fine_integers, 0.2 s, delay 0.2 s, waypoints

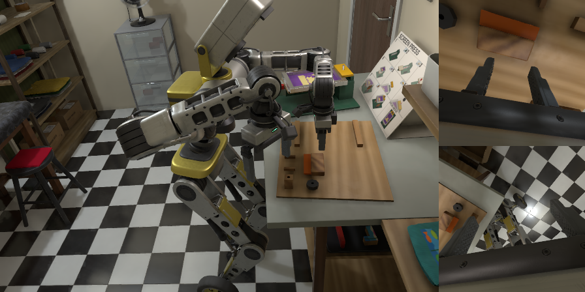R 300 -380 310, 0 1 -100, -51 -86 -1, 110. L 385 11 106, 0 1 -100, -18 98 1, 53. Base. Camera 466 -1007 836, -34 74 -58, 94 32 -13
29976,-37988,31037,-30256,8219,16,11000,38520,1078,10627,2890,-31258,-122,5273,0,0,0

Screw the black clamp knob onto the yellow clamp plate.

29925,-38062,31039,-30322,8165,21,11000,38022,-4169,9360,5062,-30975,-119,5273,-54,3,-4
